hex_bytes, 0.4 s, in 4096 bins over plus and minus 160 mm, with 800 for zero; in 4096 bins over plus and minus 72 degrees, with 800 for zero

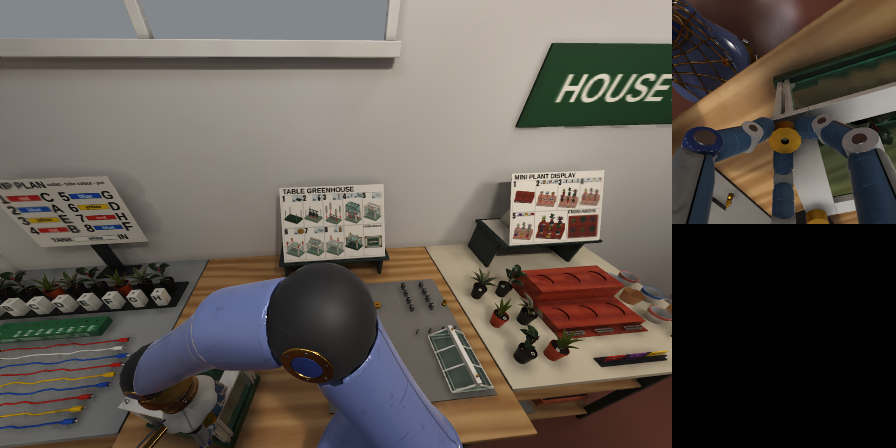R -276 625 148, 0 100 0, -54 0 84, 20, tips 0 -18 146, 16 9 147, -16 8 146. Base. Camera 805, 0 58 81, 100 0 0

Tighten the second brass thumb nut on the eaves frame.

808807800803801D39F64800800800800800800800800800800800800
